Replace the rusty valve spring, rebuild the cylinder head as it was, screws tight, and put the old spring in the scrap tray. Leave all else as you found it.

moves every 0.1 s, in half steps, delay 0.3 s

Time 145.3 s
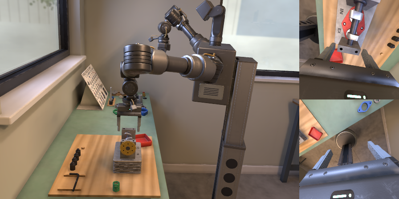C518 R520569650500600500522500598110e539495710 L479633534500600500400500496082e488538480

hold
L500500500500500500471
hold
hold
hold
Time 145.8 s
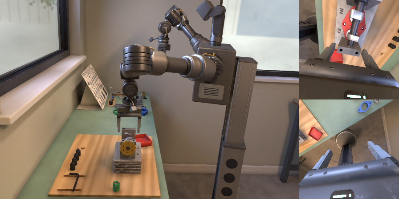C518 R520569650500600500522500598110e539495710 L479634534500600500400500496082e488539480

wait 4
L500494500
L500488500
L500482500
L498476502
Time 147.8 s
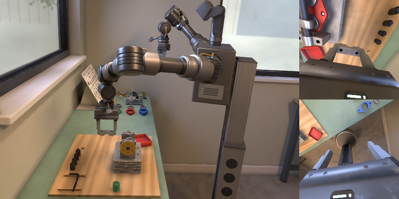C518 R520569650500600500522500598110e539495710 L452642535501600500400501496066e481543491

L494552500
L500530500
L502516500
L502512500
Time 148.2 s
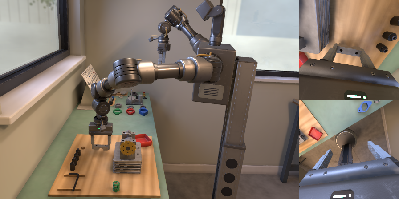C518 R520570650500600500522500598110e539495710 L446661535501600500400501496066e477555497

hold
hold
hold
L500500500500500500517
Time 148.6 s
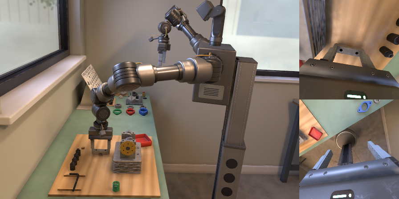C518 R520569650500600500522500598110e539495710 L446665535500600500400500496066e477558498

hold
hold
hold
L502496500
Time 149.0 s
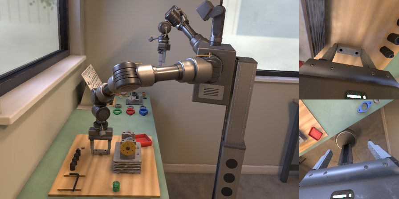C518 R520569650500600500522500598110e539495710 L446666535500600500400500496077e477559498

L502490500
L500480500
L500472500
L500454498
L504432496
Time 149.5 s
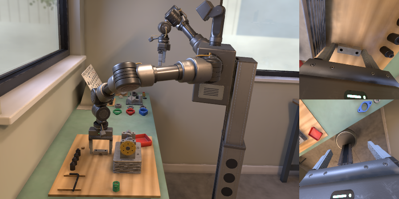C518 R520569650500600500522500598110e539495710 L446665535500600500400500496083e477558498

L513406487e516436465
L532388472e527424450
L549378455
L558378446
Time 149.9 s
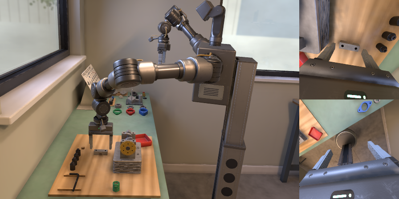C518 R520569650500600500522500598110e539495710 L446657535500600500400500496083e478553495

L570400434
L585430421
L598460410e589490396
L602482404e597506398
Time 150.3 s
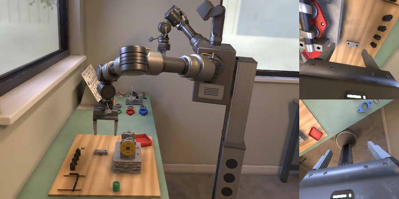C518 R520569650500600500522500598110e539495710 L454634528500600500400500496083e486539483

L592498416
L570514436
L543520461
L517522483
